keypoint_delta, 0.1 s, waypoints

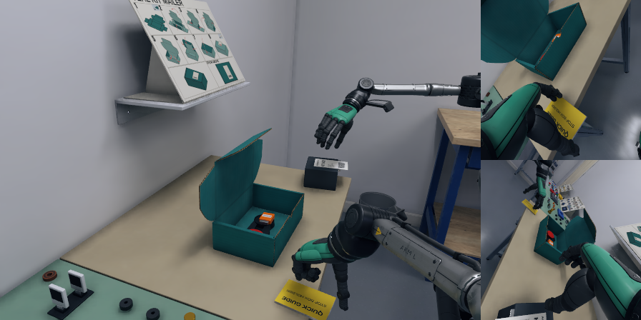R 297 346 1018, -33 94 -7, -60 -26 -75, 76, tips 15 1 125, 21 92 126, 4 93 126, -13 93 122, -28 94 108. L 164 478 528, 4 100 -5, 56 -6 -83, 93, tips 15 7 124, 23 -100 125, 6 -101 125, -10 -40 66, -21 -39 60. Base. Camera 521, 0 37 93, 100 -1 0

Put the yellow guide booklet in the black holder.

R500500501502502504496500497t500499500i500500500m500501500r500500500l500500500 L504502495454503491534498516t500500500i500500500m500500500r500500500l500500500 B500501500
